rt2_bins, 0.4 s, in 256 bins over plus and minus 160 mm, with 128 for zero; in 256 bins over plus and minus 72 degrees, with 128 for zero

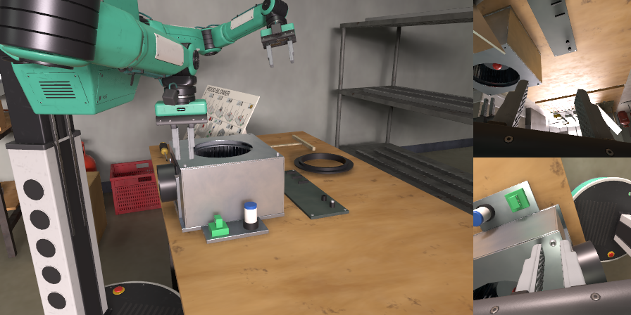R 374 -181 194, 0 -1 -100, -96 -28 0, 20. L 567 284 371, 15 -58 -80, 98 0 19, 56. Base. Camera 637 -953 439, -17 94 -30, 98 17 -3

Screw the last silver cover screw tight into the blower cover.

0 181 151 141 128 128 128 210 136 157 137 126 129 128 126 128 128 128
